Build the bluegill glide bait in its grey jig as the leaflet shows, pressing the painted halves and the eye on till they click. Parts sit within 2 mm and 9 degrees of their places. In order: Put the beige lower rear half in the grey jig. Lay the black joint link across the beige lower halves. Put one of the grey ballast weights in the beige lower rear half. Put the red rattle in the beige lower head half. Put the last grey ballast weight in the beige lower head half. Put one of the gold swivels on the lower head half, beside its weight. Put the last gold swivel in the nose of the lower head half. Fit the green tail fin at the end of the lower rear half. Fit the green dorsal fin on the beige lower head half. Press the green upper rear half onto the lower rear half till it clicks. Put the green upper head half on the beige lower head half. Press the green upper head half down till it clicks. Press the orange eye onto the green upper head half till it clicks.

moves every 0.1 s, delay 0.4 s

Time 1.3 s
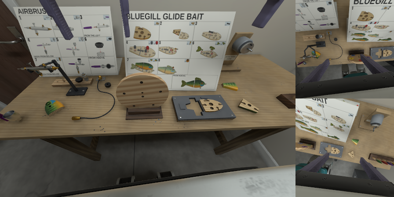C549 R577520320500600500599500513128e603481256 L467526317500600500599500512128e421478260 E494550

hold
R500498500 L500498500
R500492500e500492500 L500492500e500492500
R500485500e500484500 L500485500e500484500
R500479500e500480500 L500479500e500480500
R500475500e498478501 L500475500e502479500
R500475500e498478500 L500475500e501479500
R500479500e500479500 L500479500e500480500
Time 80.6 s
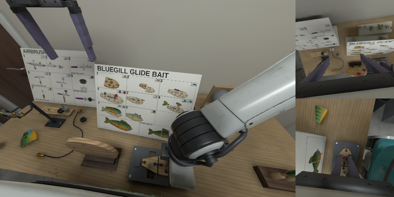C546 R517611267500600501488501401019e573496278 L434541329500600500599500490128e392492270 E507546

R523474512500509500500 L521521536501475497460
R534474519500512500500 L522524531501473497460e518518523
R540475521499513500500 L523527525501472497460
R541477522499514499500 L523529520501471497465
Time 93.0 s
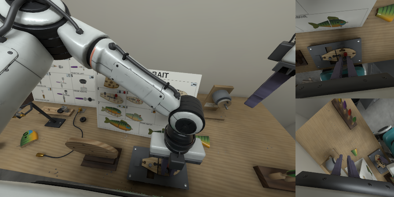C546 R580564302500600500421500439019e621504241 L514611262497598478599500487016e452514301 E507546

L500498500
L500495500
L500490500
L500486501
L499479507
L496472516500499500500
L494465527e478488498
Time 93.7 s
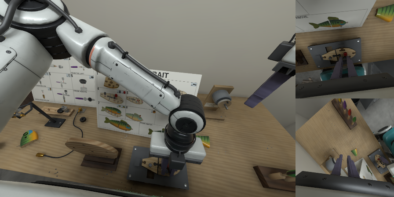C546 R580564302500600500421500439019e621504241 L514610262497598478599500487016e451514301 E507546

L493461536499499501500e477487497
L492459541499498501500
L492460542
L491461542500499501500
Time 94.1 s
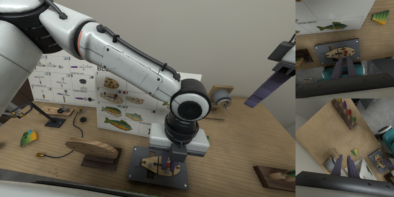C546 R580564302500600500421500439019e621504241 L513602265497598478599500487016e447510301 E507546

L491462542500499501500
L491462543
L491463544e501491495
L491464544501501500500
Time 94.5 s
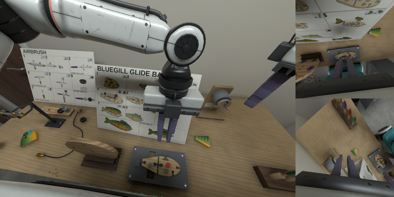C546 R580565302500600500421500439019e621504240 L509583283497597477599500490016e437506299 E507546

L490465545501503500500
L490467546502505499500
L489471546502508498500
L488479545503515497500
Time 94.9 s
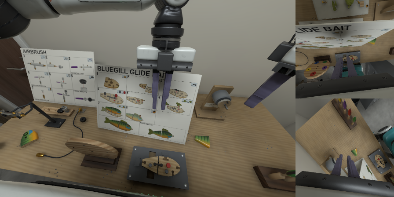C546 R580564302500600500421500439019e621504240 L505566302497597477600501491016e435503298 E507546

L489487543504521496500e520502499
L491495539505526495500e517503500
L493501536506530495500e513505501
L495505533506533495500e512507501
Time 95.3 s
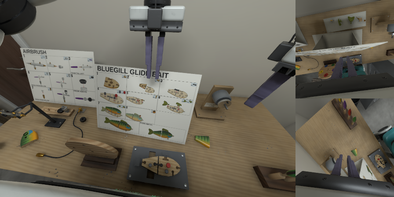C546 R580564302500600500421500439019e621504241 L500551322498597478599498483016e440503298 E507546

L497506530506534495500e512506501
L499507528506534496500
R500500500 L501508527507535496500
L502511525507535497500
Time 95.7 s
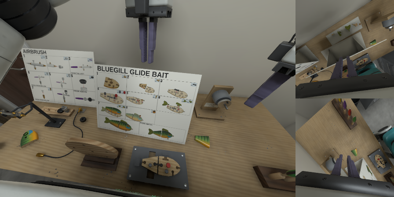C546 R580564302500600500421500439019e621504241 L496547339498599484585493447016e448505298 E507546

L501515524506534498500
L502525522506531499500
L502536519506527499500
L501544516504522500500e482516509
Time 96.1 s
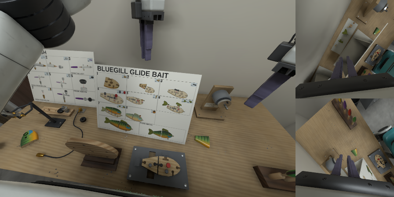C546 R580565302500600500421500439019e621504241 L495550351500600494547494412016e453508299 E507546

L501550512503517500500e484518509
L501554509503513500500e483522509
L500556507502509500500e486525508
L500557505501506500500e489527506
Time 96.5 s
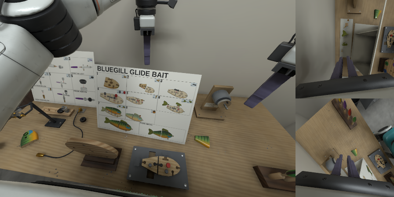C546 R580565302500600500421500439019e621504241 L495561361501600502501502400016e451514301 E507546

L500556503501504500500e492525505
L500547501
L500535500501501499500
L500523501
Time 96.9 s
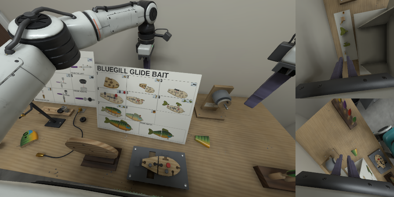C546 R580565302500600500421500439019e621504241 L495582365501600505481506402016e445523305 E507546

L500515500500500500500
L501509500
L501505500
hold
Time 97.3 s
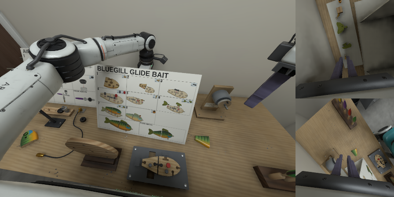C546 R580565302500600500421500439019e621504240 L495606366502600507476507403016e442533307 E507546

hold
hold
Le502495500
Le503490499
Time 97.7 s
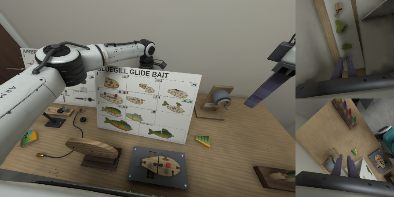C546 R580565302500600500421500439019e621504240 L495611366502600507476507403016e443536307 E507546

Le504486498
Le505487498
Le506487498
Le506487497
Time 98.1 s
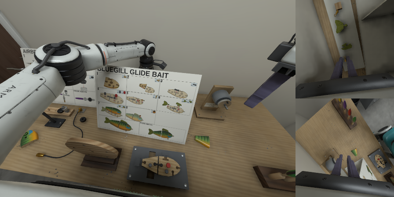C546 R580565302500600500421500439019e621504241 L496611366501600507476507403016e443535307 E507546

hold
hold
hold
hold
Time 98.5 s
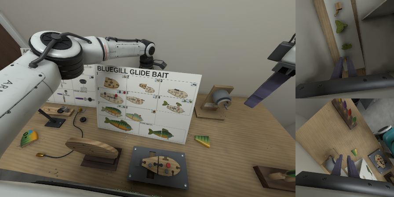C546 R580565302500600500421500439019e621504241 L496611366501600507476507403016e445529306 E507546

L499493501500503500500e501495499
L499488501500505500500e501492499
L500493501500505500500
L500502500500504500500
L500506500
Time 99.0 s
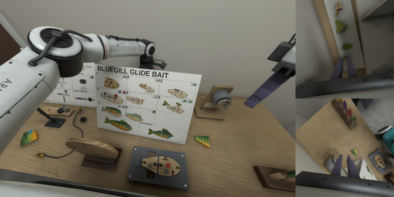C546 R580565302500600500421500439019e621504241 L496610366502600507475507403016e446527306 E507546

L500507500
L500506500
L500503500
hold
